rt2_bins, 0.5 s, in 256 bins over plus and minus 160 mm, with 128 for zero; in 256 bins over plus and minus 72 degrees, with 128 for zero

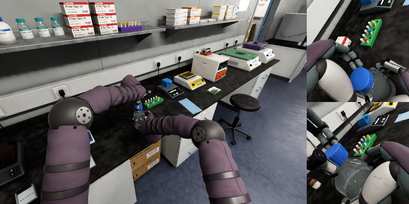R 774 191 90, 51 79 -34, 84 -54 0, 68, tips 15 -1 140, 21 81 141, 4 83 141, -12 85 136, -28 80 121. L 768 185 170, -1 0 -100, -100 -8 1, 60, tips 15 -4 140, 24 -79 140, 6 -79 140, -9 -32 70, -22 -32 63. Camera 62 11 722, 81 9 -58, 11 -99 0

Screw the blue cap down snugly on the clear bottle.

0 128 128 128 128 128 128 135 128 128 128 128 128 128 128 128 128 128 128 128 128 128 128 128 129 128 128 127 208 122 128 128 128 128 128 128 128 128 128 128 128 128 128 128 128
